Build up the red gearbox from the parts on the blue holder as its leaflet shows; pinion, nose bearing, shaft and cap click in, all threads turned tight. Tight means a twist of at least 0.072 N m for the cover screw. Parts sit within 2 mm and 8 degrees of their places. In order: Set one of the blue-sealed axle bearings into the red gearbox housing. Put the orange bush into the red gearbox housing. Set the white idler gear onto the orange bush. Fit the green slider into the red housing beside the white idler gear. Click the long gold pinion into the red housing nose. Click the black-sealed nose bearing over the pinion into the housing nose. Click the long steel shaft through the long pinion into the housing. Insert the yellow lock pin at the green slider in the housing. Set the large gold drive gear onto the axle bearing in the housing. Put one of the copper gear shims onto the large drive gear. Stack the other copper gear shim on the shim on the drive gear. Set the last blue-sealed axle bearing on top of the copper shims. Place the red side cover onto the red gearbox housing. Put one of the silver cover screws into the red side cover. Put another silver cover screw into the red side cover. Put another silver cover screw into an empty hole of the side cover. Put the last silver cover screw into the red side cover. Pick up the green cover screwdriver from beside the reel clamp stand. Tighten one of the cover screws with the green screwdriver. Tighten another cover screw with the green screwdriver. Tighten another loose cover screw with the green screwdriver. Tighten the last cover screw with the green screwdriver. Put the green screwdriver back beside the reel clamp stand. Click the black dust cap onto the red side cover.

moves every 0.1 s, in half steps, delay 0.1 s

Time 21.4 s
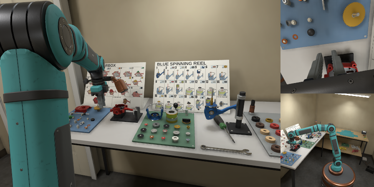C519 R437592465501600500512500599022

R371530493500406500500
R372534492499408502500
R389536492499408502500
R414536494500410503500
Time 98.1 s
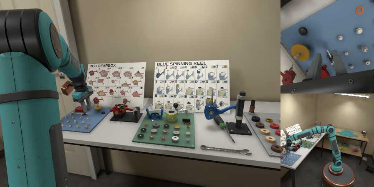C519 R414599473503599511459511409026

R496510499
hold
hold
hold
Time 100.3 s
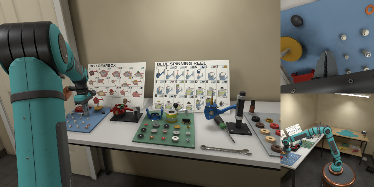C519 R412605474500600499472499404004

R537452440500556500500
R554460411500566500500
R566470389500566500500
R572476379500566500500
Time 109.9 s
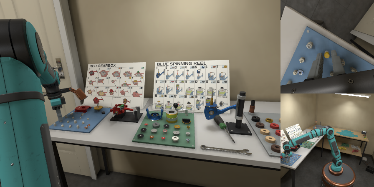C519 R379605461500600500452500588021

R501498498500500500497
hold
R501498498500500500497
hold
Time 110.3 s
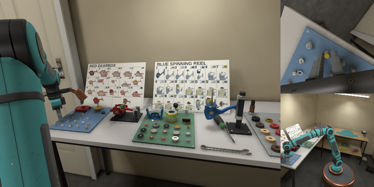C519 R379605461500600500452500588018

R500496497500500500497
hold
R500498497500502500497
hold
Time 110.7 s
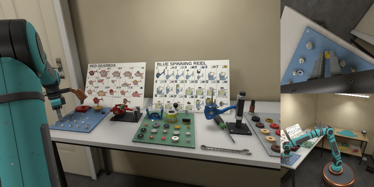C519 R379605460500600500452500588012

hold
hold
R501476498
R506454499502502501500
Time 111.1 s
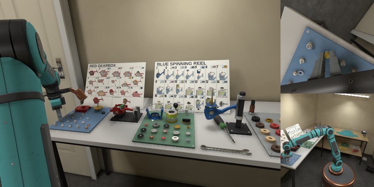C519 R379605460501600500453500588012

R530442503502522501500
R561444507502544501500
R596454514500554500500
R619464517500554500500
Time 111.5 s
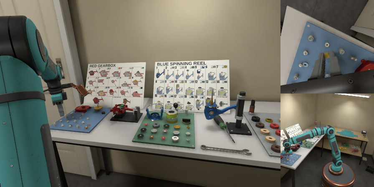C519 R385597461500600500465500594012

R635472519500554500500
R639478520500556500500
R644478521500558500500
R644480521500560500500
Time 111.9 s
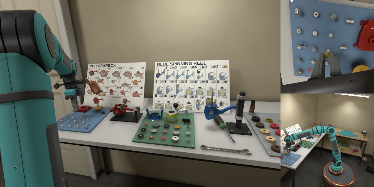C519 R405593464500600500495500600012

R644480521498560499500
R645482519500560497500
R645482519500560497500
R645480519501560498500
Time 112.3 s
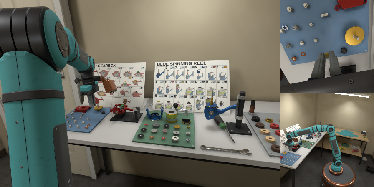C519 R428590468500600500528500596012

R644482521500556500500
R644484521500554500500
R639492520500556500500
R628500518501558498500
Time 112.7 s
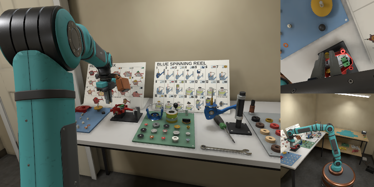C519 R451588471500600500557500582012

R594512513501550498500
R556522506501538498500
R527520501500524500500
hold
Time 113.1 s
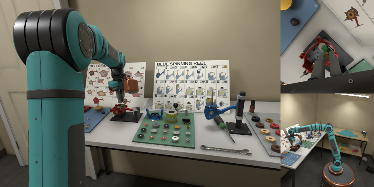C519 R465590473500600500576500565012

hold
hold
hold
R500500497
R501500498
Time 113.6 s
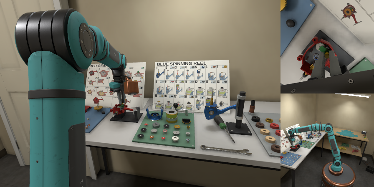C519 R466592473500600500579500562012

R501502498
hold
R501502498
R500504497
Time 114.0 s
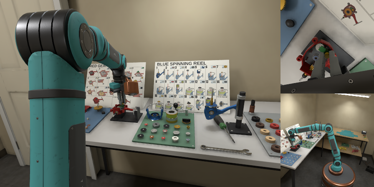C519 R466592474500600500579500562012

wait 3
R501498498
hold
hold
R501500498
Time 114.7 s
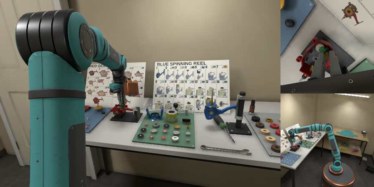C519 R466593473500600500578500562012

R501502498
hold
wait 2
R501500498500500500508
hold
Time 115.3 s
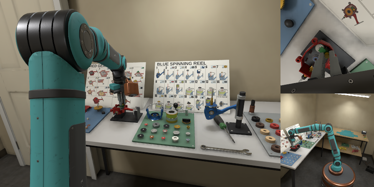C519 R466593474500600500578500562012

hold
R500496497
hold
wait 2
R500478497
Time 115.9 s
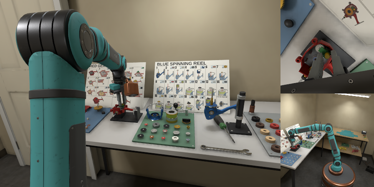C519 R466594473500600500578500562020

R494458501500496500500
R467446510500492500500
R436448521500486500500
R404468532500484500500
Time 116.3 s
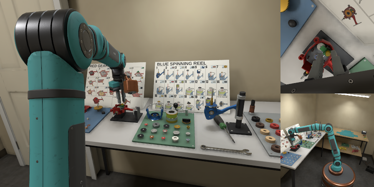C519 R465589474500600500578500563020

R386484538500484500497
R377500541500486500500
R376510542500488500500
R380518541502488501500
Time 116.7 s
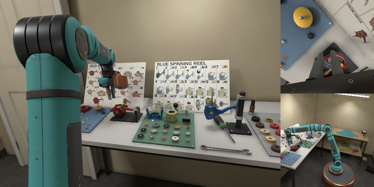C519 R448586480500600500572500570017

R388524537502486501500
R415530528502486501500
R444534517500488500500
R471526508500492500500
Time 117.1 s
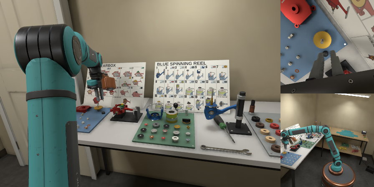C519 R430590486501600500567500575017

hold
hold
hold
hold
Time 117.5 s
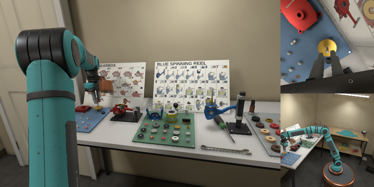C519 R427593488501600500564500577017

R501508498
R501520498
R501530498
R502532497
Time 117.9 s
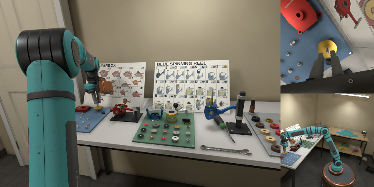C519 R427595488501600500564500577017

R502522497
R501512498
hold
R501500498
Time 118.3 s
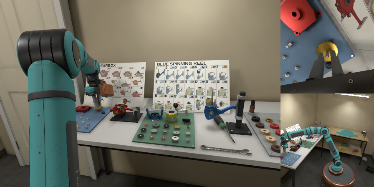C519 R427599488501600500564500577017

R501498498502500501495
hold
R502496497500500500497
hold
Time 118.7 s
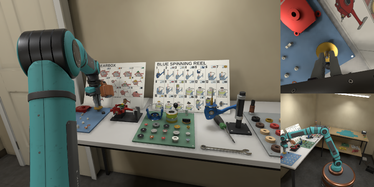C519 R427599488500600500564500577012

R501496498500500500497
hold
hold
hold
R500474497
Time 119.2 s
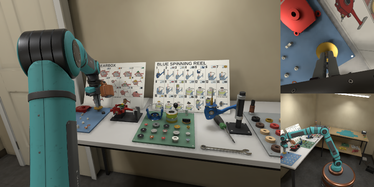C519 R427599488500600500564500577006

R500452497
R501428496
R506418495
R533424477500508500500
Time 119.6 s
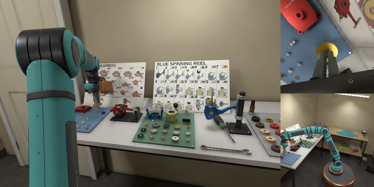C519 R427592488500600500564500577006

R562438460500514500500
R594458439500518500500
R611472426500516500500
R620486421500514500500
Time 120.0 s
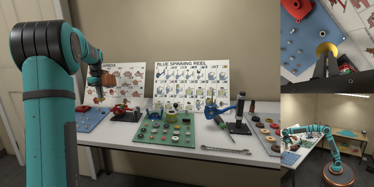C519 R436584481500600500569500572006

R620492421500514500500
R615502425500516500500
R603512433500516500500
R572526453500514500500
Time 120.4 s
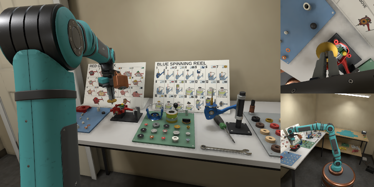C519 R455583469500600500575500566006

R542536472500510500500
R515530487
R506518495
hold
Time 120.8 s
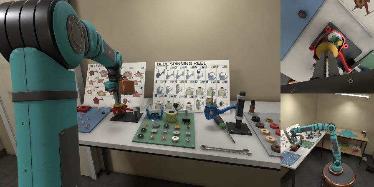C519 R462588465500600500578500562006

hold
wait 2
R502500497
hold
hold
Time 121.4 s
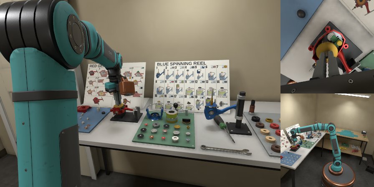C519 R462589465500600500578500562006

R500502497
R500504497
hold
R501500498
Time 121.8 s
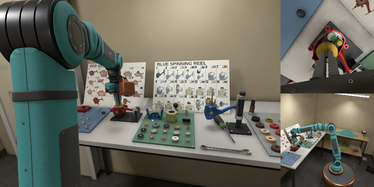C519 R462590465500600500578500562006

hold
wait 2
R501500498
R501502498
R501504498
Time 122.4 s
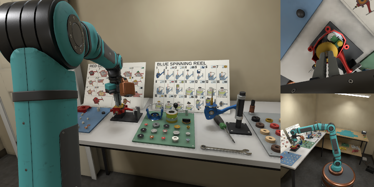C519 R462590465500600500578500562006

hold
hold
R501500498500500500509
hold
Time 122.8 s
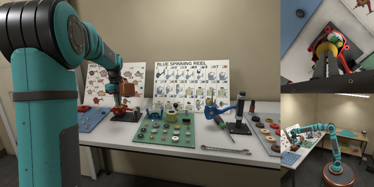C519 R462591465500600500578500562006

hold
hold
R500496497
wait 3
R501476498
R501454498500498500500
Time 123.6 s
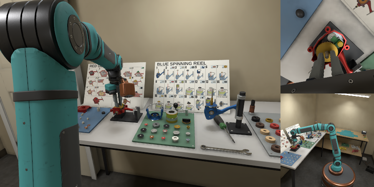C519 R462591465500600500578500562015

R500444497500484500500
R496448495500466500500
R487466490500442500500
R475482483500420500500
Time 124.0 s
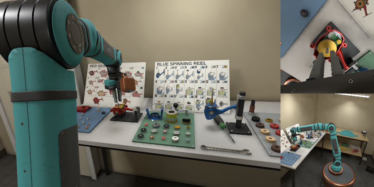C519 R462584465500600500574500568015

R456498476500406500500
R440512466500400500507
R424528458500398500500
R414538454500398500500
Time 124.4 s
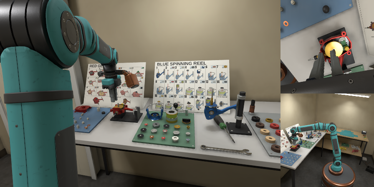C519 R456583462500600500535500594017

R413542452502398501500
R416540455502398501500
R414544451502398501500
R410548450500398500500
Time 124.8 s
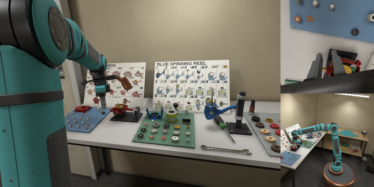C519 R442590455500600500479500598022

R416550452500398500500
R425546459500398500500
R442542467500400500500
R460536476500406503500
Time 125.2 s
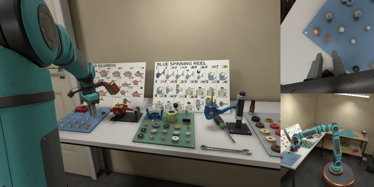C519 R429598448501600500430501571022

R477530484500424503500
R489526491500446503500
R495518494500468500500
hold
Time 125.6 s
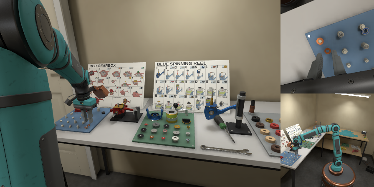C519 R423604445500600500406500533022

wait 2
R501496498
hold
R501498498
R501506498
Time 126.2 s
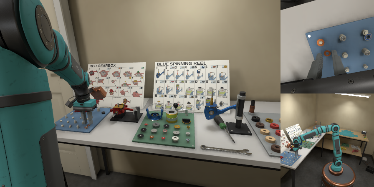C519 R423605445501600500404501527022

R501514498
R501514498
R500510497
hold
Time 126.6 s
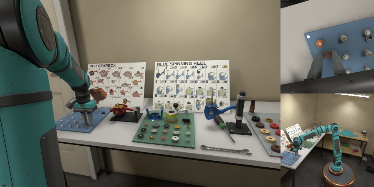C519 R423607445501600500404501527022

hold
R501500498500500500497
hold
R501500498500500500497
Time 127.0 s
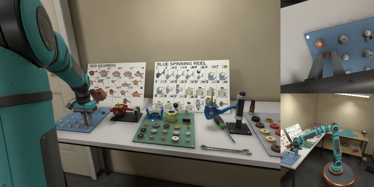C519 R423607445501600500404501527019

hold
R501500498500500500497
hold
hold
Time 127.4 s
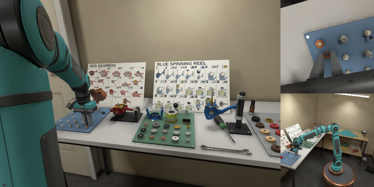C519 R423608445500600500404500527015

hold
R515500494
R530500491
R540500488
R540500488
R534500489
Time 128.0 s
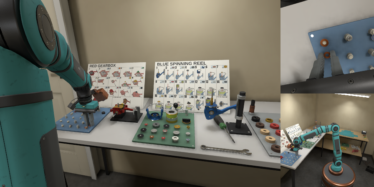C519 R426608444500600500404500527015

R525500491500500503500
R516500495505500516500
R510502497508500529500
R507502498508500526500
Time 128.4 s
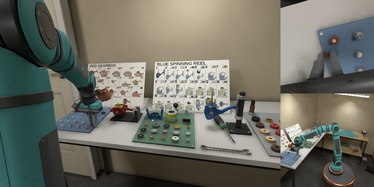C519 R430607443498600500404498527015

R502496497
R502478497502502507500
R504454501500508503500
R519430512500530497500
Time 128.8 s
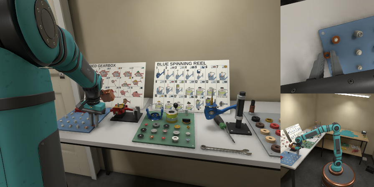C519 R431607443487599503405486527015

R538418527498556493500
R566418546496570489500
R588422563495574491500
R603430576495568491500
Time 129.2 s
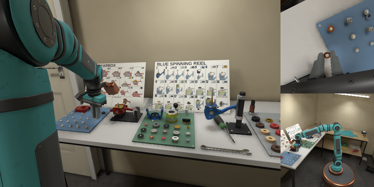C519 R436596447490599505413489548015

R610438580493564492500
R609450578492568491500
R600466570491574493500
R572490548492564494500
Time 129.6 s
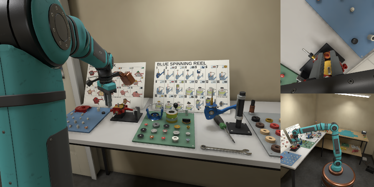C519 R452586459496600504437495577015

R542508528494548495500
R520514510495528496500
hold
hold
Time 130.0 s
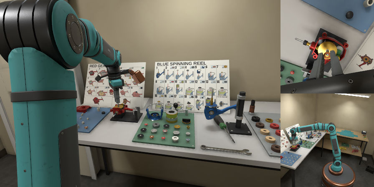C519 R461586465500600500463500593015

hold
hold
R501500498
R501502498
hold
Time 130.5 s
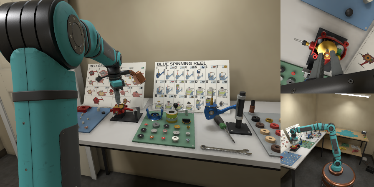C519 R462587465500600500465500594015

R501502498
R501504498
R500506497
hold
